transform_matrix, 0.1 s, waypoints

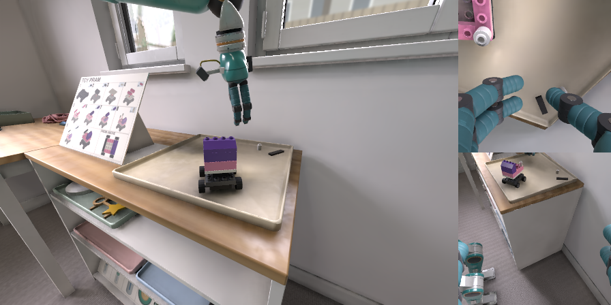R 364 -303 295, 22 82 -52, 97 -23 5, 126, tips 0 -75 146, 12 74 147, -12 74 147. L 513 291 148, 28 3 -96, 63 74 21, 22, tips 0 20 145, 12 -19 146, -12 -19 146. Base. Head 38 22. Camera 171 57 211, 73 57 -37, 62 -79 0
right matrix: 0.082 0.972 0.222 0.364 0.517 -0.232 0.824 -0.303 0.852 0.047 -0.522 0.295; gripper: 0.126; thumb: 0.000 -0.075 0.146; index: 0.012 0.074 0.147; middle: -0.012 0.074 0.147
left matrix: -0.721 0.634 0.279 0.513 0.667 0.744 0.034 0.291 -0.186 0.211 -0.960 0.148; gripper: 0.022; thumb: 0.000 0.020 0.145; index: 0.012 -0.019 0.146; middle: -0.012 -0.019 0.146
base: 0.000 0.000 0.000
head: 0.664 0.384

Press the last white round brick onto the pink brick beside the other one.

right matrix: 0.086 0.971 0.221 0.365 0.519 -0.233 0.822 -0.304 0.850 0.044 -0.524 0.294
left matrix: -0.714 0.602 0.358 0.598 0.656 0.754 0.040 0.297 -0.246 0.264 -0.933 0.146; gripper: 0.023
base: 0.000 0.000 -0.001
head: 0.655 0.384
